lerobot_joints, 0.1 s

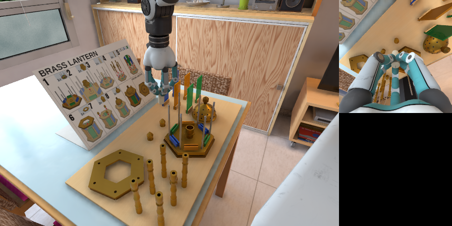R joints 2 34 100 0 45 160, 611 -18 176, 1 0 -100, -95 -31 -1, 16, tips 0 -14 147, 14 -5 147, 10 13 147, -11 14 147, -15 -5 146. Torso joints 693. Camera 146 329 488, 63 -52 -58, -64 -77 -1
{"j1.pos": 1.9, "j2.pos": 33.8, "j3.pos": 100.3, "j4.pos": 0.1, "j5.pos": 45.1, "j6.pos": 160.0, "grip.pos": 10, "thumb_x.pos": 0.0, "thumb_y.pos": -14.2, "thumb_z.pos": 146.8, "index_x.pos": 13.7, "index_y.pos": -4.6, "index_z.pos": 146.9, "middle_x.pos": 9.9, "middle_y.pos": 13.4, "middle_z.pos": 146.7, "ring_x.pos": -10.8, "ring_y.pos": 14.2, "ring_z.pos": 146.8, "little_x.pos": -15.4, "little_y.pos": -5.2, "little_z.pos": 146.3, "t1.pos": 693.3}

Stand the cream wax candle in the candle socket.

{"j1.pos": 3.6, "j2.pos": 24.4, "j3.pos": 111.3, "j4.pos": 0.1, "j5.pos": 44.0, "j6.pos": 158.6, "grip.pos": 1, "thumb_x.pos": 0.0, "thumb_y.pos": -5.2, "thumb_z.pos": 142.1, "index_x.pos": 1.1, "index_y.pos": -0.2, "index_z.pos": 139.6, "middle_x.pos": 2.2, "middle_y.pos": 3.0, "middle_z.pos": 139.7, "ring_x.pos": -2.7, "ring_y.pos": 3.4, "ring_z.pos": 139.8, "little_x.pos": -3.6, "little_y.pos": -1.3, "little_z.pos": 140.0, "t1.pos": 693.3}
